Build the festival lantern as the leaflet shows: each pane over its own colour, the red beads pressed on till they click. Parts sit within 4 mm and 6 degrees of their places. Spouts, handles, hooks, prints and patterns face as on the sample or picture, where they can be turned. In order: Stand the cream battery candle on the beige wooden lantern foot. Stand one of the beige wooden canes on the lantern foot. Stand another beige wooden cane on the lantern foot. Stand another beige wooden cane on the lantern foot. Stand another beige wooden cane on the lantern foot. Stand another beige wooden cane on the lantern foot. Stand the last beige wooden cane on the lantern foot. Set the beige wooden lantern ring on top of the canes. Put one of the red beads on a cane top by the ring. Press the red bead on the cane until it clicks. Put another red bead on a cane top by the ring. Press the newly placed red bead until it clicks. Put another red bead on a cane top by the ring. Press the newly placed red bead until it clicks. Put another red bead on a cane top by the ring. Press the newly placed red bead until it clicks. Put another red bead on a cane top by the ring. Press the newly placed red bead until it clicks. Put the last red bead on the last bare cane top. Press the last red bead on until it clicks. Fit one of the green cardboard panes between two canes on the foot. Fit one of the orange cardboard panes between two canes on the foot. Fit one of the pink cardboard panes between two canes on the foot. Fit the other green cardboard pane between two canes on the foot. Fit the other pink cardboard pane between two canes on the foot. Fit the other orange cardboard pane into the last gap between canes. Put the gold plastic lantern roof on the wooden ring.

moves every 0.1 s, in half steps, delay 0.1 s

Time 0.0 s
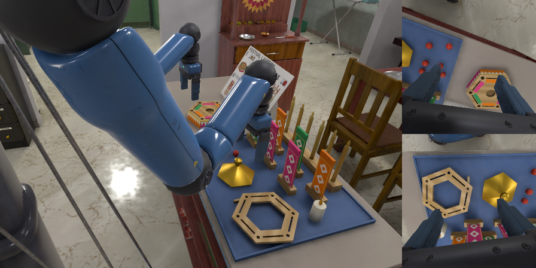C535 R537627409500600500455500590094e494589345 L490628497500600500455500590094e444592436

hold
B501503504
B504509514
B507518527
B510528540
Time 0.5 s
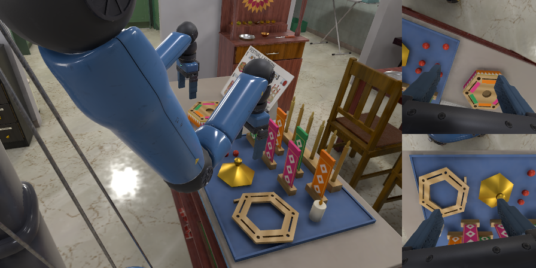C535 R535627414500600501453499588094e494589348 L486627500500600501453499588094e442592438

B513536551
B515543560
B516547567
B517550572
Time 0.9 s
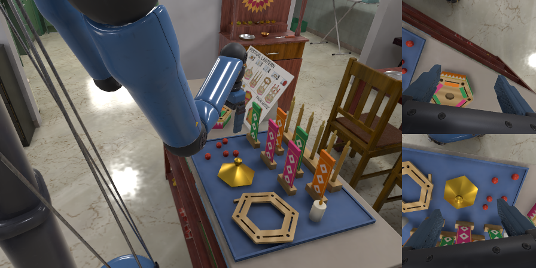C535 R520628449500600500439500579094e491589373 L457628526500600500439500579094e427592455

B517551573
B516550573
R498498497 B515548570
B514544564
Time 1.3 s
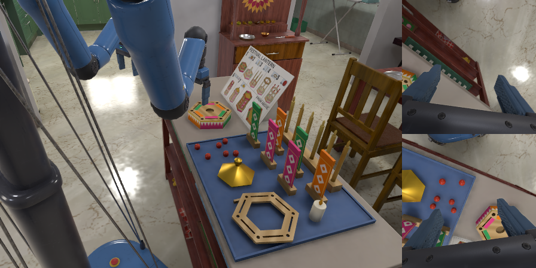C535 R491628491500600500423500564094e480589410 L413628552500600500423500564094e399592475

B513539556
B512531546
B509523535
B506514522
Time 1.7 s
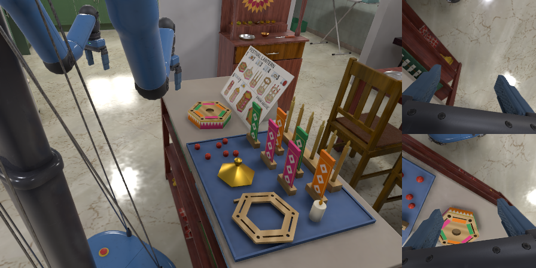C535 R464628516500600499414501550094e465589436 L377628564501600499414501550094e375592486

hold
hold
L506494494
hold
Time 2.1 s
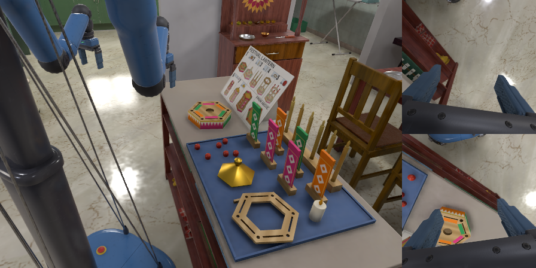C535 R461628519500600500412500548094e462589442 L372628564500600500412500548094e369592488

hold
hold
R506502494 B500500500
R522504476502500499500
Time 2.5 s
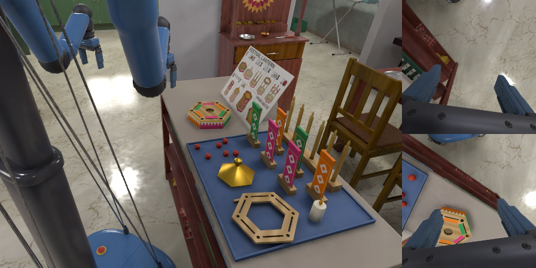C535 R461628519500600500412500548094e462589441 L372628564500600500412500548094e370592488

R544508454506500498500
R562510438507502496500
R570514429507502496500
R572514429507500496500
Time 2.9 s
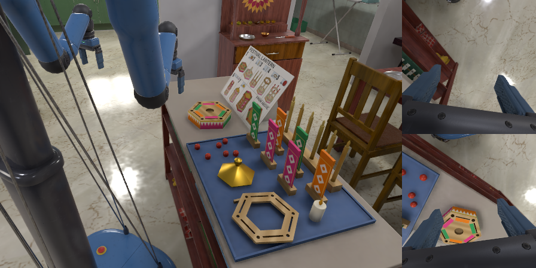C535 R472630508502600504413500549094e464594432 L373627564500600500412500548094e370592488

R572514429507500496500
R571514427506502494500
R571516427506502494500
R572514424505502496468
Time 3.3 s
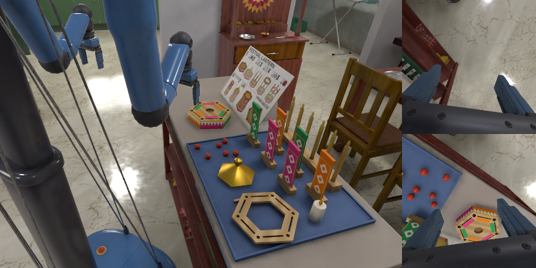C535 R488633492505599510413500549094e466598414 L372628564500600500412500548094e370592488

R572514424505502496500
R573514426507500496500
R571514427506500494500
R570514425504502494500
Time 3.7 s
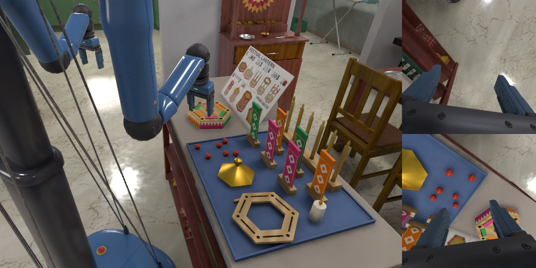C535 R502636477507599514413499550070e463599400 L373627564500600500412500548094e370592488

R570512425504502494500
R573512426507502496500
R573514426507502496500
R572514424504502494500
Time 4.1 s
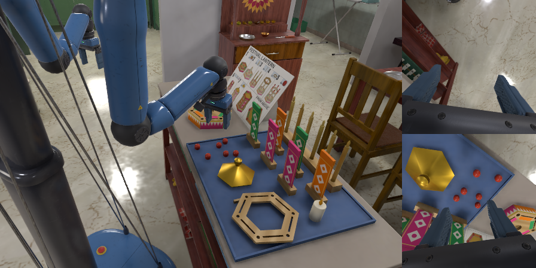C535 R519639459511597520414499551062e457599394 L372627564500600500412500548094e370592488

R572512424504502494500
R572512424505500496500
R572514424505500496500
R575514425504502494500
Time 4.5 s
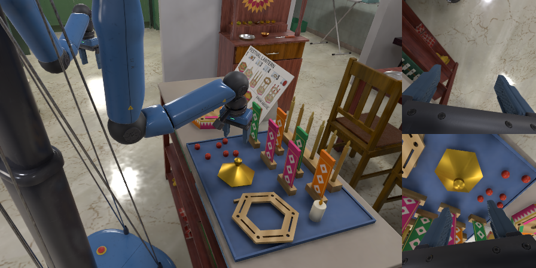C535 R535642442514596524414499551062e454599396 L372627564500600500412500548094e370592488

R575516425504502494500
R575516427505502496500
R575518427507502496500
R577520427506502494500
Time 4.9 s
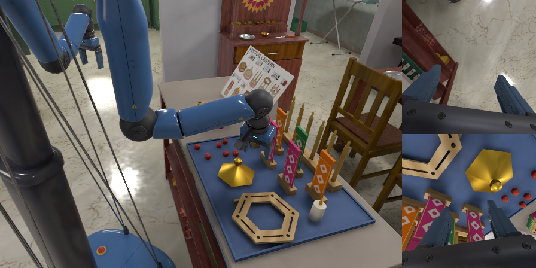C535 R551645426517594529415499552062e461599399 L372627564500600500412500548094e370592488

R576522429506502494500
R577522431506502494500
R575524432507502496500
R575526434509502495500
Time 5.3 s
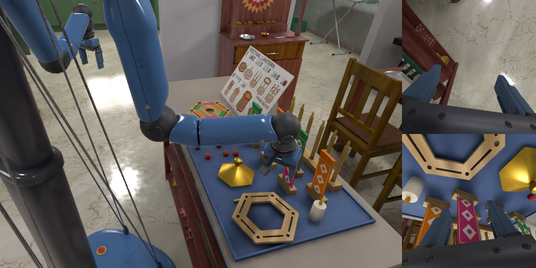C535 R568650410521592534415500553062e474599399 L372627564500600500412500548094e370592488

R577526433508502493500
R575526434508502493500
R567526441506504494500
R557524450505504496500
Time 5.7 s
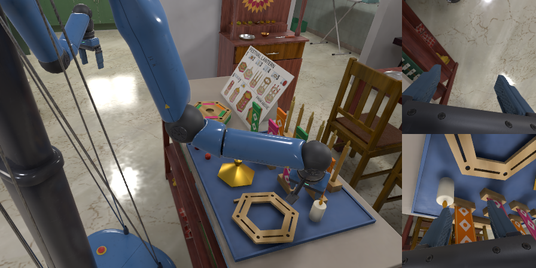C535 R584656395525588540416500554062e491595393 L372627564500600500412500548094e370592488

R540524474503502497500
R522522495501500497500
R508514504
hold
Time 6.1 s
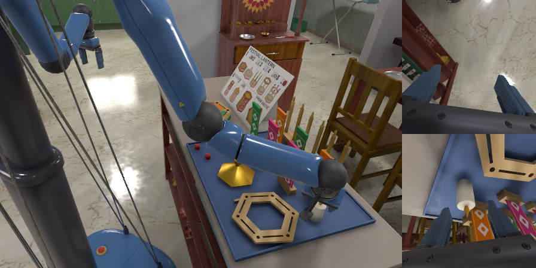C535 R592662391527587542417500555062e501590388 L373627564500600500412500548094e370592488

hold
hold
R506510500
R515522501
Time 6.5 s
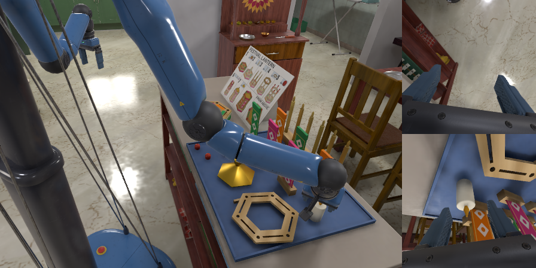C535 R592662391528587542417500555062e502590388 L372627564500600500412500548094e370592488

R518534509
R516542518
R512540519
R509530514
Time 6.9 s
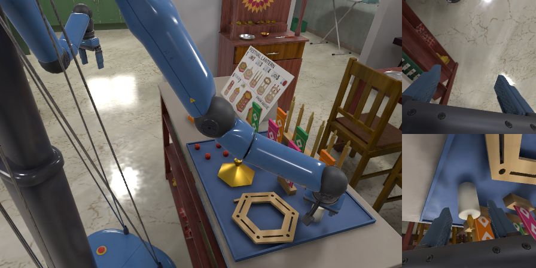C535 R596670393527587542417500555062e508586387 L372627564500600500412500548094e370592488

R504516507
R501504502
hold
R498498501500500500462
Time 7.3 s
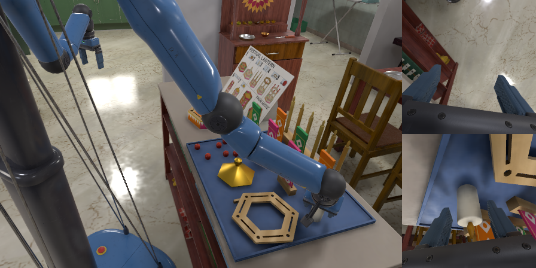C535 R597673395528587542417500555062e513583387 L372627564500600500412500548094e370592488

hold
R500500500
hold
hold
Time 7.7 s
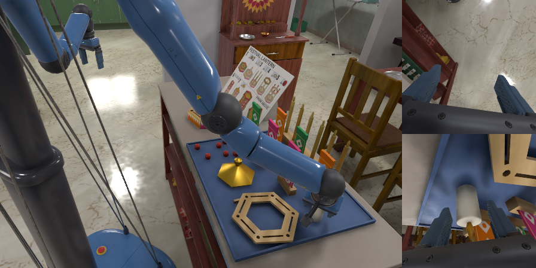C535 R597673395528587542417500555058e512584387 L372627564500600500412500548094e370592488

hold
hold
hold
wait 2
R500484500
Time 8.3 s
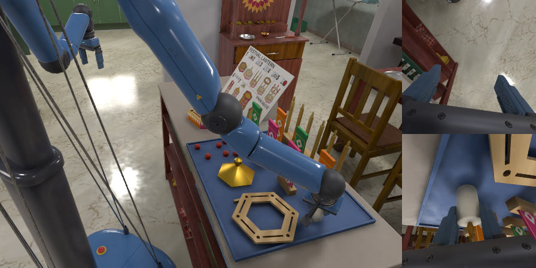C535 R597673395528587542417500555037e512584387 L372627564500600500412500548094e370592488

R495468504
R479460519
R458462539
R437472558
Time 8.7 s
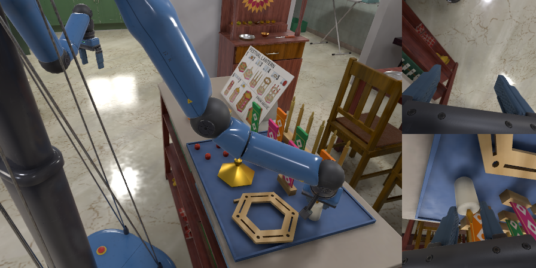C535 R595668397528587541417500555038e506588389 L373627564500600500412500548094e370592488

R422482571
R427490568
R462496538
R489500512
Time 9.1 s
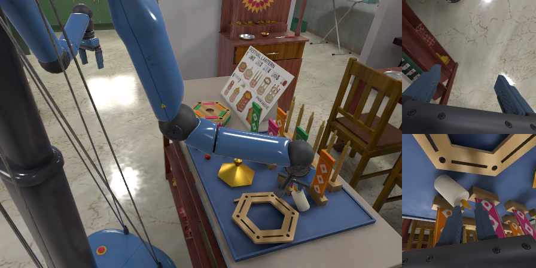C535 R580663410528587541417501555024e486596396 L372628564500600500412500548094e370592488

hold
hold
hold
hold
